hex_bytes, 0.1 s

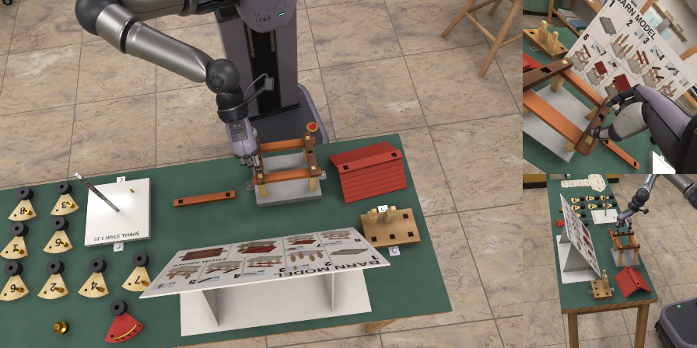R -82 814 435, 17 99 2, 11 0 -99, 29, tips 13 10 105, 13 68 106, 6 36 62, -8 34 56. Base. Camera 958, -8 90 43, 100 9 0

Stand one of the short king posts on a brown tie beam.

8097FB7CB800800800A42800800800800800800800800800800800800800800800
